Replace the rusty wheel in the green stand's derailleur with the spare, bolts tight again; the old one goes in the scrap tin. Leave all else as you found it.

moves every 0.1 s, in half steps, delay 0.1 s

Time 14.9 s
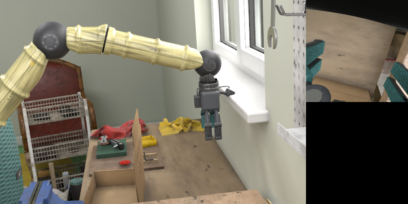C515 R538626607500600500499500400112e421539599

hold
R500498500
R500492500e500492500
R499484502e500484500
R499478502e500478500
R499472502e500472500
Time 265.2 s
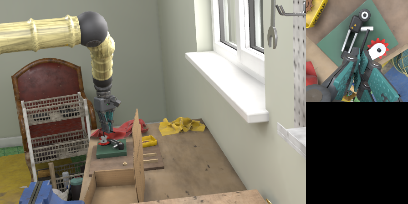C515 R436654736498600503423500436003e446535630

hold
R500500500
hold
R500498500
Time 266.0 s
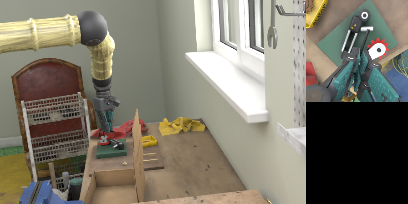C515 R436653736498600502423500436003e446535631

R500492500
hold
hold
R505500507500468500500
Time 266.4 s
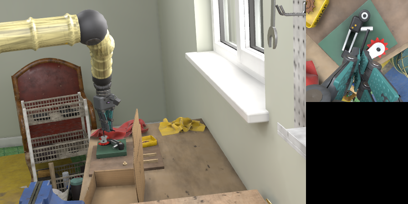C515 R436652736498600503423500436003e446534630

R510500513500436500500e498512509
R513500519499426502500e497520513
R510502522499424502500e494516516
R506500524500422500500
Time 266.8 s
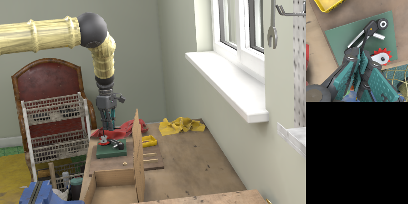C515 R439652739496600501459500409003e446536632

R500502521501422498500
R500498521501422498500
R496500520500426500500
R497502513498452499500
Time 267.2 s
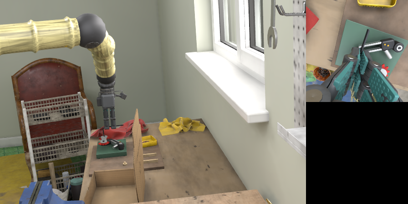C515 R439652744496600500517501402003e444537637

hold
R499502502500500500500
R500504497502506501500e505528488
R500506497500512500500e504526485
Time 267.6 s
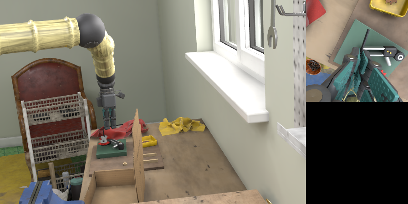C515 R439653745497600499530500405003e443537640

R502504494500516500500
R500504497500506500500
R499504502500492500500
hold
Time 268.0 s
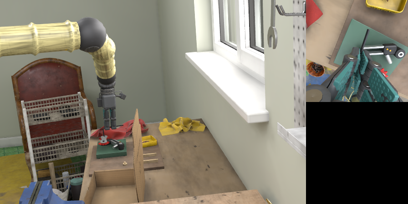C515 R439653744496600499525500403003e444541638

R499504502500496500500
hold
hold
R499500502500496497500
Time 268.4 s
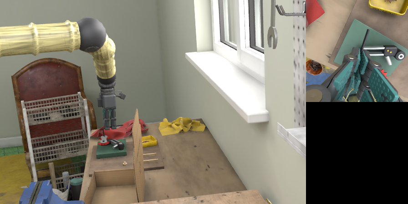C515 R439653745496600499528500404003e443541638

R500496500500494497500
R500496500500496497500
R498498499
R498502499500502500500
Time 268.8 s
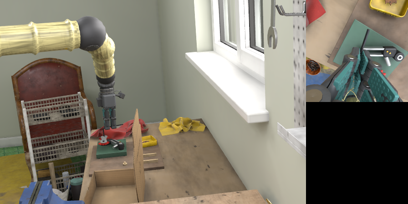C515 R439653745498600499531500405003e443540639

R501504498500504500500
R503504497500512500500
R501504496500516500500
R500502500500504500500
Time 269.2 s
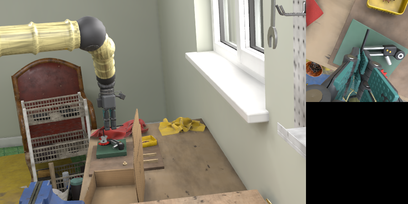C515 R439654744497600499525500403003e443540638

R499500502500492500500e500506500
R499500502500492500500e500504500
Re500500500
hold
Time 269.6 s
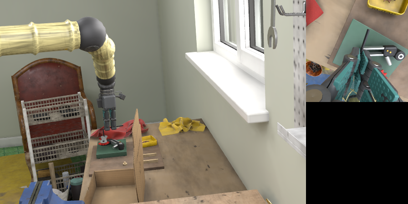C515 R439654744497600499527500404003e443540638

hold
R501500496498522499500e505500494
R502498488498544499500
R502500486500552500500
R500500484500554500500e504490485
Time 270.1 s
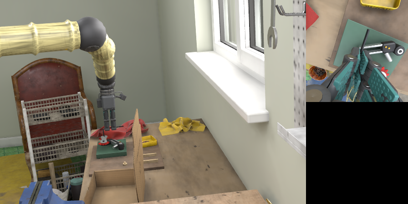C515 R439654743497600499511499401003e444540637

R497498485501552498500e506496484
R496498486500552497500e504494485
R496498486498552499500
R493500486500552500500
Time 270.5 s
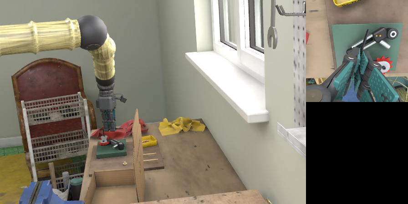C515 R439654740498600501472500404003e445538634

R492498488498550499500e504492493
R493498489498546499500
R495498493497530500500
hold
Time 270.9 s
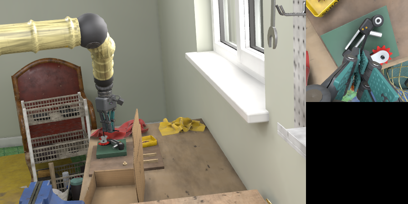C515 R438654737498600502439500421003e446537632

R500498500498504499500
hold
hold
R500498500498500499500
